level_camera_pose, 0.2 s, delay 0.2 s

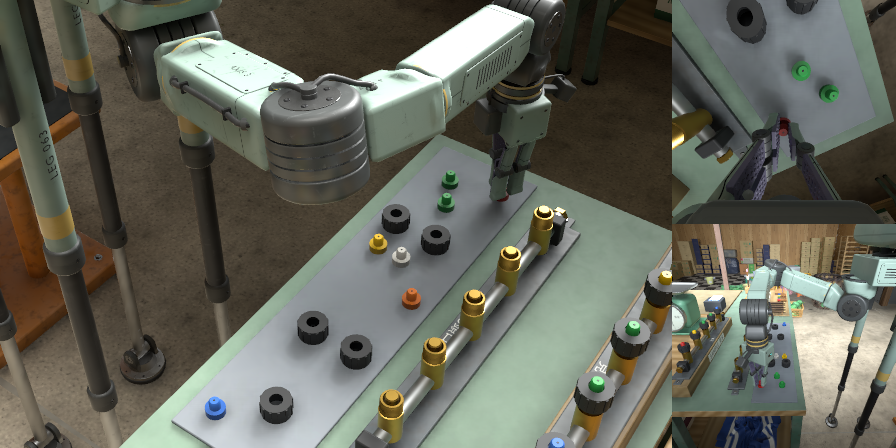R 217 873 998, 0 100 0, -42 0 91, 10. Camera 916, 0 69 72, 100 0 0
R554718500500600500458500591010

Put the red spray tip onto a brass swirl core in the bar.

R557704491500600500458500591007
